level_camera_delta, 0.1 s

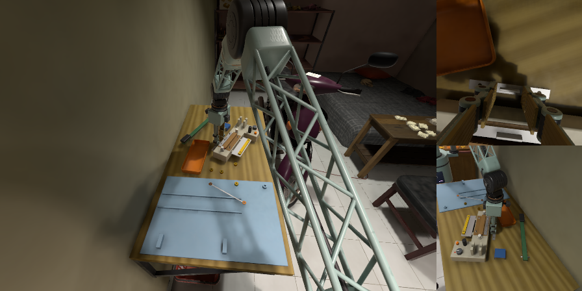R 6 729 840, 0 100 0, 50 0 87, 46. Camera 760, 0 68 74, 100 0 0

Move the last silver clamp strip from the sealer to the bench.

R499494500
